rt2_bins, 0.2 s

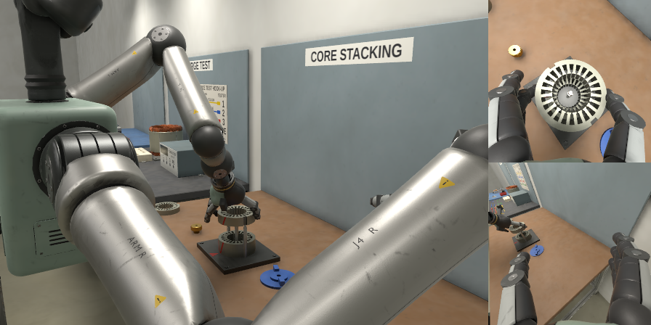R 527 -445 300, 61 72 -33, 75 -66 -4, 126, tips 0 -75 145, 23 74 147, 0 74 147, -23 74 147. L 515 123 123, 47 44 -76, 69 -72 2, 99, tips 0 61 145, 23 -77 145, 0 -55 147, -23 -79 145. Base. Camera -36 -800 499, 52 83 -21, 85 -53 -1

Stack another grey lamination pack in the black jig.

0 128 128 128 128 128 128 0 128 128 128 128 128 128 128 128 128 128 128 128 128 128 119 128 128 128 86 128 128 128 128 128 128 128 128 128 128 128 128 128 128 128
